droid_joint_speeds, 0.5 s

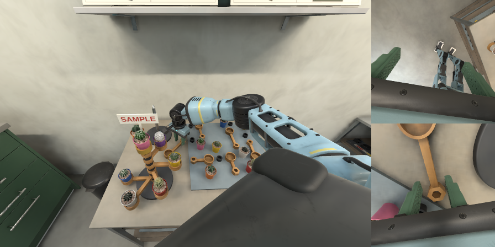R joints 101 34 -104 66 -88 70 -77, 591 -280 36, 0 0 -100, 94 34 0, 41. L joints 25 125 14 115 130 -91 43, 334 396 420, 0 0 -100, 26 -97 0, 110. Torso joints 462. Base. Head -32 40. Camera 150 -45 589, 65 -41 -64, -53 -85 0

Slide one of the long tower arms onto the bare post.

[-0.05, -0.05, -0.04, -0.09, 0.02, -0.08, -0.04, 0.63, 0.00, 0.00, 0.00, 0.00, 0.00, 0.00, 0.00, 0.00, 0.000, 0.000, 0.000, 0.000, 0.00, 0.00]
